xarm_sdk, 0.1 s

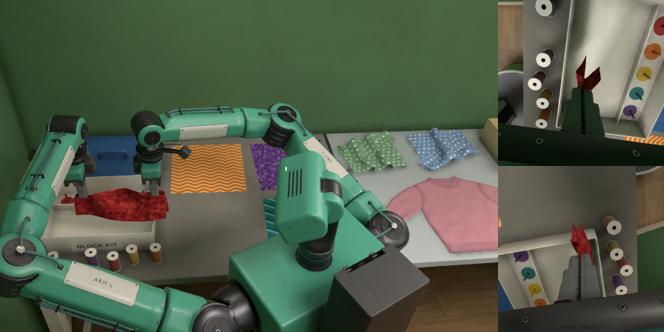R 508 182 208, -1 0 -100, -90 43 0, 2. L 593 351 210, 1 0 -100, 90 -44 1, 2. Base. Camera -412 509 1136, 62 -43 -66, -53 -85 5
right.set_servo_cartesian([507.7, 181.6, 207.7, 179.8, -0.3, -115.6])
right.set_gripper_position(14)
left.set_servo_cartesian([592.6, 351.1, 209.5, 179.7, 0.0, 64.0])
left.set_gripper_position(15)
base.move(0.0, 0.0, 0.0)

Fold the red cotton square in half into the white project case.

right.set_servo_cartesian([519.5, 210.9, 207.7, 179.9, -0.1, -115.7])
right.set_gripper_position(3)
left.set_servo_cartesian([605.2, 379.5, 210.2, 179.6, -0.3, 64.0])
left.set_gripper_position(42)
